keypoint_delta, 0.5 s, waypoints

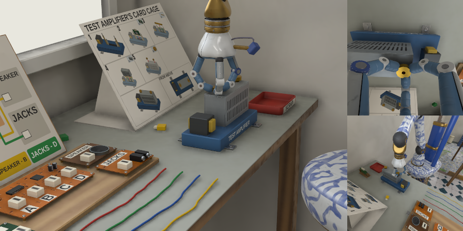R 95 391 1331, 0 100 1, -83 0 -56, 18, tips 0 -20 132, 13 9 132, -13 9 131. Camera 503, -1 32 95, 100 2 0

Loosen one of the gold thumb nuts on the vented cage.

R503499500463500499538500497t500507496i491493493m508494494
